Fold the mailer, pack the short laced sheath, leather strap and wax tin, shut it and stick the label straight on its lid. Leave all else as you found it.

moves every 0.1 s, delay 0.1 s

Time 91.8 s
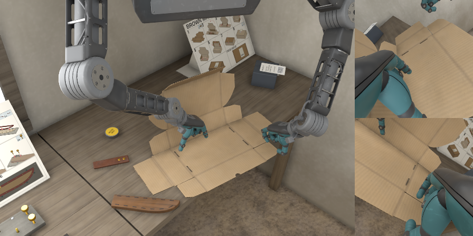C541 R588726469499600502448498585029t516517607i516577607m506544574r490540566e632614507 L521726479502600499418501443072t515512623i516394624m506457574r490460566e449618422

R445504475500488500500e477521490 L507502504501503501500
R447502481499489500500e478518493 L507502502500502501500
R466501490499493500500 L504501502
R489500498 L502500501500501500500
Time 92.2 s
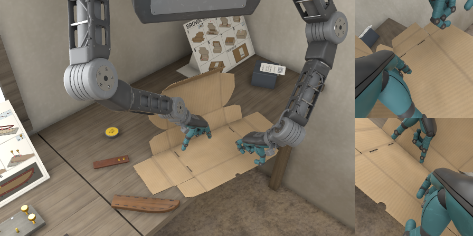C541 R565727459499600501434498575029t516517607i516577607m506544574r490540566e622624502 L524727480500600500416500446072t515512623i516394624m506457574r490460566e451620424

hold
hold
hold
hold
R501500501 L500500501
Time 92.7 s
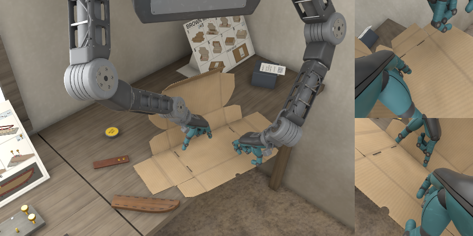C541 R565727459499600501433499574029t516517607i516577607m506544574r490540566e621625502 L524727481500600500415500447072t515512623i516394624m506457574r490460566e451621425

R501499501
R501499501
hold
hold
R500511499507500504500 L500509501
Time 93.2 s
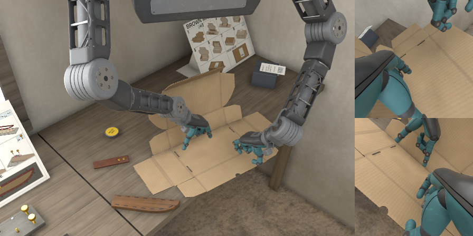C541 R565727459499600501433499574029t516517607i516577607m506544574r490540566e621624502 L524727481500600500415500447072t515512623i516394624m506457574r490460566e451621425

R501521498513500507500 L500518501
R499524497514501509500 L499521500
R499524499513501508500 L499520500500501500500
R499524500511500507500 L499519500
